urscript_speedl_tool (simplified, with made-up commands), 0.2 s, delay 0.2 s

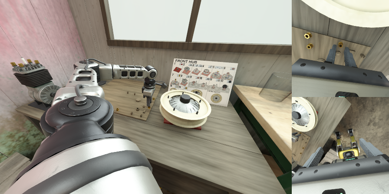R 246 -38 85, 0 100 0, 51 0 -86, 110. L 22 396 508, -1 100 1, -29 0 -96, 25. Base. Head 60 35. Camera 450, 0 57 82, 100 0 0

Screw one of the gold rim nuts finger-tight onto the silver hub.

right: speedl(in_tool([0.000, 0.000, 0.000, 0.00, 0.00, 0.00]), a=5)
right: rq_move(0)
left: speedl(in_tool([-0.001, 0.002, 0.050, 0.00, 0.00, 0.00]), a=5)
left: rq_move(198)
set_base([0.000, 0.000, 0.00])
set_head([0.00, 0.00])
